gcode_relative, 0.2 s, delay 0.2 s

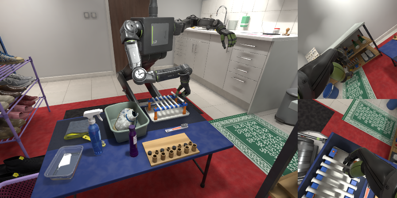R 323 -7 129, -40 -38 -84, 29 81 -50, 8, tips 15 35 125, 24 58 126, 7 57 126, -10 42 58, -22 41 52. L 394 412 446, 36 -14 -92, -85 35 -39, 30, tips 15 -24 124, 21 -69 126, 4 -70 125, -13 -71 121, -27 -72 110. Base. Camera 980 -777 631, -70 54 -47, 61 79 0

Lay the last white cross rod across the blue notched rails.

T1 G91 G1 X0.6 Y-0.4 Z-0.5 A0.0 B0.0 C0.0 S0.0
T2 G91 G1 X0.0 Y0.0 Z0.0 A0.0 B0.0 C0.0 S30.6
